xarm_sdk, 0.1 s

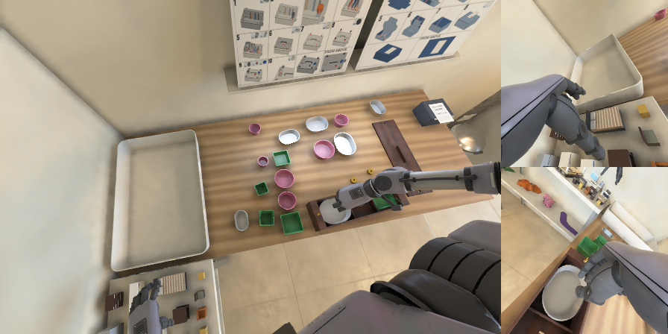R 159 -430 926, -4 -8 -100, 26 96 -9, 14, tips 15 32 124, 22 62 125, 5 61 125, -11 40 66, -27 38 59. L 224 271 1000, 12 0 -99, -99 0 -12, 96, tips 15 12 123, 26 -105 124, 5 -106 125, -16 -106 122, -40 -102 103. Base. Head -31 68. Camera 209 -30 1731, 33 -20 -92, -52 -85 0
right.set_servo_cartesian([159.4, -429.7, 926.0, -175.0, -1.1, 164.8])
right.set_gripper_position(128)
right.move_thumb(14.6, 32.0, 124.2)
right.move_index(21.7, 61.6, 125.3)
right.move_middle(5.0, 61.4, 125.1)
right.move_ring(-11.3, 40.1, 66.0)
right.move_little(-27.1, 38.0, 59.4)
left.set_servo_cartesian([224.4, 270.8, 1000.4, -172.8, 0.1, -90.1])
left.set_gripper_position(850)
left.move_thumb(15.0, 12.0, 123.1)
left.move_index(25.9, -105.4, 124.4)
left.move_middle(5.0, -106.2, 125.3)
left.move_ring(-16.1, -106.3, 121.7)
left.move_little(-39.7, -102.0, 103.2)
base.move(0.0, 0.0, 0.0)
head.move(-31.4, 67.6)

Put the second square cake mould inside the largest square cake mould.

right.set_servo_cartesian([171.3, -392.2, 925.4, -174.9, -0.6, 163.7])
right.move_thumb(14.6, 31.5, 124.1)
right.move_index(22.0, 61.5, 125.3)
right.move_ring(-11.3, 39.9, 66.0)
right.move_little(-27.3, 37.9, 58.8)
left.set_servo_cartesian([224.1, 271.0, 1000.5, -172.9, 0.1, -90.1])
base.move(0.1, -0.1, 0.0)
head.move(-31.2, 67.6)
